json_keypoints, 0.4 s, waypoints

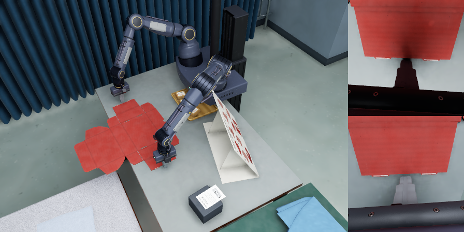R 569 -138 792, 6 1 -100, 99 13 6, 0. L 531 453 792, 5 0 -100, -100 0 -5, 0. Base. Camera 827 1350 2132, -26 -64 -72, -90 43 -6
{"right": {"points": [562.0, -139.4, 912.3, 559.0, -139.6, 791.9, 578.8, -136.9, 793.0]}, "left": {"points": [524.7, 452.5, 912.2, 520.7, 452.7, 791.9, 540.7, 452.6, 792.9]}, "base": [0.0, 0.0, 0.000]}

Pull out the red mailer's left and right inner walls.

{"right": {"points": [551.9, -124.8, 911.4, 557.6, -124.1, 791.1, 577.3, -121.4, 793.8]}, "left": {"points": [515.5, 436.2, 911.2, 521.0, 436.7, 790.9, 540.8, 436.6, 793.5]}, "base": [0.1, 0.1, 0.000]}
